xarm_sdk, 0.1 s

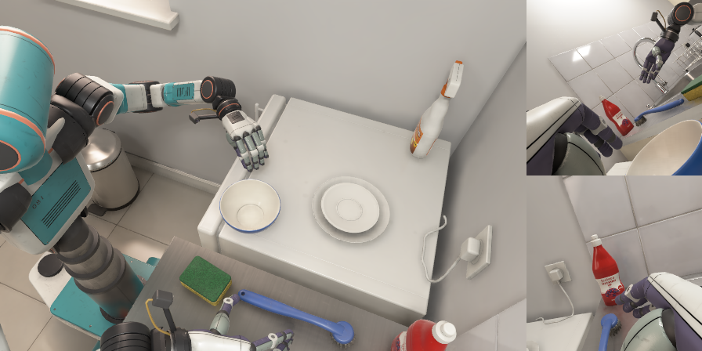R 598 -78 1042, 24 81 -54, 97 -22 11, 93, tips 15 -10 122, 21 103 119, 4 105 123, -13 105 119, -28 101 98. L 423 272 965, 53 -44 -72, -54 48 -69, 34, tips 15 -23 122, 21 -72 123, 4 -72 123, -13 -72 119, -28 -74 108. Camera 664 -247 1715, -21 54 -81, 93 37 1
right.set_servo_cartesian([597.6, -78.5, 1042.4, 168.6, -56.8, 86.7])
right.set_gripper_position(850)
right.move_thumb(14.8, -9.7, 122.0)
right.move_index(21.3, 103.4, 119.1)
right.move_middle(3.9, 105.1, 122.9)
right.move_ring(-12.6, 105.4, 119.5)
right.move_little(-28.3, 101.5, 98.4)
left.set_servo_cartesian([423.2, 271.9, 964.8, -136.2, 1.1, -131.0])
left.set_gripper_position(308)
left.move_thumb(15.1, -23.3, 121.7)
left.move_index(20.7, -71.8, 123.1)
left.move_middle(4.3, -72.2, 122.9)
left.move_ring(-12.5, -72.3, 119.0)
left.move_little(-27.9, -74.0, 107.7)

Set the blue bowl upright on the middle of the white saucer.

right.set_servo_cartesian([595.4, -79.6, 1043.1, 168.5, -56.8, 86.8])
left.set_servo_cartesian([388.5, 258.9, 966.8, -135.3, 0.1, -134.1])
left.set_gripper_position(310)
left.move_thumb(15.1, -23.4, 121.7)
left.move_index(21.1, -71.9, 123.0)
left.move_middle(4.3, -71.8, 122.8)
left.move_little(-27.8, -74.3, 108.1)
